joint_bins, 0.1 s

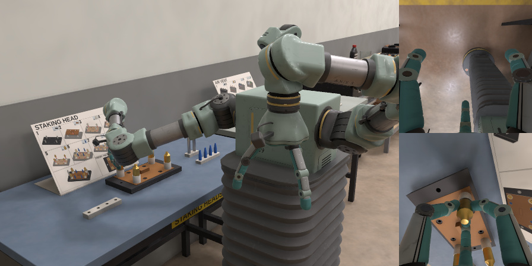R joints 63 38 89 95 57 139 140, 135 -692 76, 0 0 -100, -79 -61 0, 20, tips 0 -19 144, 15 10 144, -14 9 144. L joints 128 38 -105 89 -105 125 -54, 486 229 366, 0 0 -100, 51 -86 0, 142, tips 0 82 147, 71 -41 147, -71 -41 147. Torso joints 393. Base. Camera 1139 570 698, -74 -61 -30, -63 77 -2

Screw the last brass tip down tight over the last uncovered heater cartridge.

124 128 126 127 124 136 147 9 128 128 128 128 128 128 128 128 128 128 128 128 128 128 128 128 255 128 128 128 128 128 128 128 128 128 128 128 128 128
